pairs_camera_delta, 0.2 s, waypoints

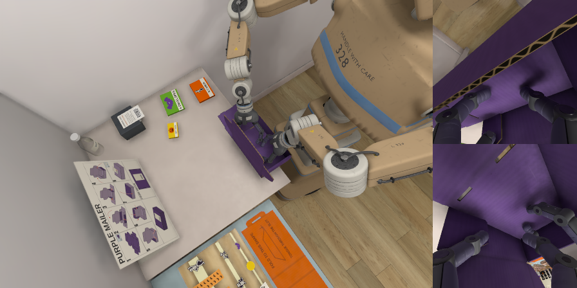R 136 -14 965, 19 80 57, 94 2 -34, 48, tips 0 -31 146, 0 33 147. L 198 30 987, -38 29 88, -6 94 -34, 40, tips 0 30 146, 0 -27 146. Base. Camera 971, -7 -33 -94

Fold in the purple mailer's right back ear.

R: position x=-1 y=-14 z=+5 rotation rx=-0.1 ry=-0.4 rz=-1.4 grip=+2 thumb thumb_x=+0 thumb_y=-3 thumb_z=+0 | L: position x=+2 y=+5 z=+8 rotation rx=+0.0 ry=+0.5 rz=-0.4 grip=+27 thumb thumb_x=+0 thumb_y=+11 thumb_z=+2 index index_x=+0 index_y=-16 index_z=+3 | base forward=+0 left=+0 turn_left=+0.0
